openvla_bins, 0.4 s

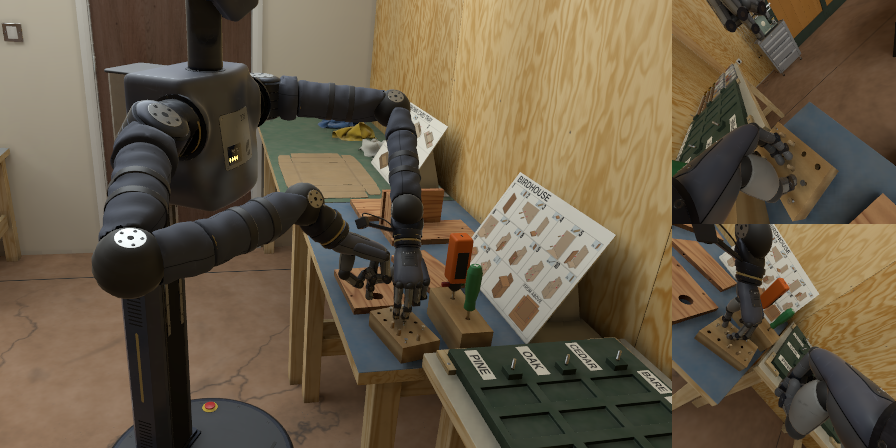R 62 129 1071, 13 96 24, 93 -21 31, 0, tips 21 44 80, 18 46 124, 6 44 74, -10 40 66, -23 38 59. L 138 189 1279, -6 92 39, -6 -39 92, 19, tips 15 -30 125, 24 -64 125, 6 -64 125, -10 -40 66, -21 -39 59. Base. Camera 723, 6 -92 -39

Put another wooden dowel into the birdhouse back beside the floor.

128 128 128 128 128 128 0 128 128 128 128 128 128 128 128 128 128 128 128 128 128 128 128 130 129 128 128 128 36 128 123 127 128 131 128 128 131 128 128 128 128 128 128 128 128 128 128
